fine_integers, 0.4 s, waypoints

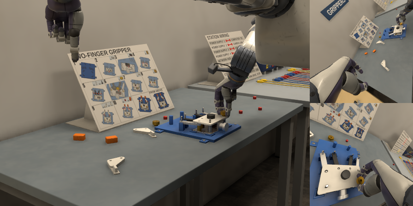R 368 -122 864, 0 0 -100, 87 -49 0, 15, tips 9 31 124, 25 59 125, 5 63 125, -10 41 57, -21 41 52. L 338 502 1129, 0 -1 -100, -82 58 0, 17, tips 15 -25 124, 15 -70 126, 7 -44 74, -10 -40 66, -22 -39 59. Base. Camera -401 1024 1233, 67 -70 -24, -72 -69 -2
36846,-12172,86428,-27064,-15886,-8,1532,858,3090,12386,2476,5929,12501,511,6316,12541,-959,4102,5692,-2146,4085,5158,33832,50240,112873,14452,-27850,107,1717,1492,-2466,12441,1507,-6989,12570,651,-4379,7390,-1012,-4027,6591,-2167,-3945,5936,0,0,0

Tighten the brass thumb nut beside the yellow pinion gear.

36810,-12277,86393,-29459,-10861,27,32,2220,6638,10764,2085,4379,11872,554,4523,11645,-1001,4288,5568,-2107,4076,5174,33797,50160,112903,14454,-27853,99,1725,1478,-2467,12437,1494,-6965,12568,645,-4351,7368,-1014,-4028,6604,-2097,-3954,5862,2,-8,-1
